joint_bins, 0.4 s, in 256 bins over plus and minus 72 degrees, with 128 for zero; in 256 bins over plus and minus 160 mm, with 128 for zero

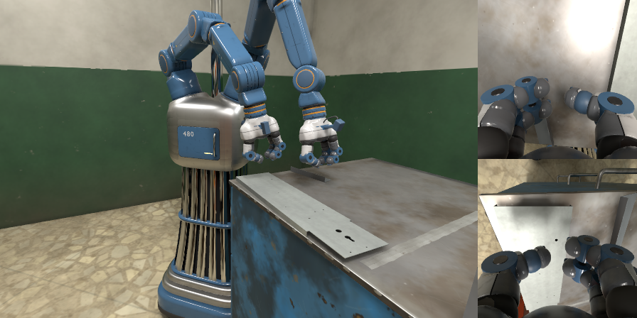R joints -52 86 -13 58 18 46 -94, 395 321 75, -9 23 -97, -65 72 23, 14, tips 0 -19 108, 15 18 109, -15 17 109. L joints 6 46 -43 112 45 8 61, 379 472 71, 11 23 -97, 74 -66 -7, 14, tips 0 19 108, 15 -17 109, -15 -17 109. Torso joints 236. Camera 1088 472 257, -92 -30 -26, -32 95 1

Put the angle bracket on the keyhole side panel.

116 134 131 126 130 127 127 30 128 128 128 128 128 128 128 128 128 132 131 128 111 123 146 126 33 128 128 128 128 128 128 128 128 128 129
